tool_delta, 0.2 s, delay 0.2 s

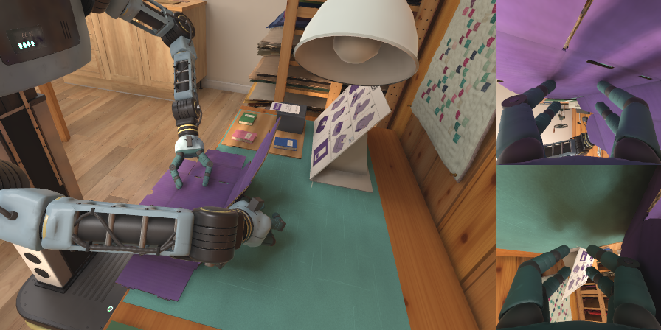R 64 443 413, 42 59 70, -80 -14 59, 23, tips 19 -20 131, 19 20 131, -19 19 131, -19 -19 131. L -120 512 602, 18 63 -75, 98 -2 22, 57, tips 18 34 132, 19 -39 131, -19 -35 131, -19 35 131. Base. Camera 1246, 4 59 81, 100 -7 0

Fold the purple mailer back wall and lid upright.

R519563510480511482501t500500500i500500500m500502500r500499500 L506500506501500498507t502506500i500500501m500500500r500500500 B500500500
